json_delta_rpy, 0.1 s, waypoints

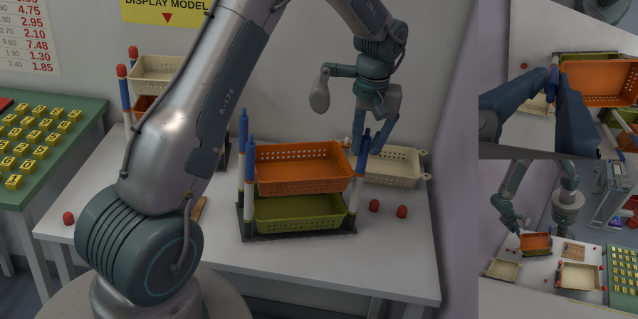R 583 -156 237, 0 0 -100, -26 97 0, 19. Base. Camera -328 -318 849, 73 35 -59, 45 -89 1

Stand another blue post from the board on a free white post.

{"arm": {"position": {"x": -0.3, "y": 0.7, "z": -1.4}, "grip": 0.12}, "base": {"forward": 0.3, "left": -0.2, "turn_left": 0.0}}
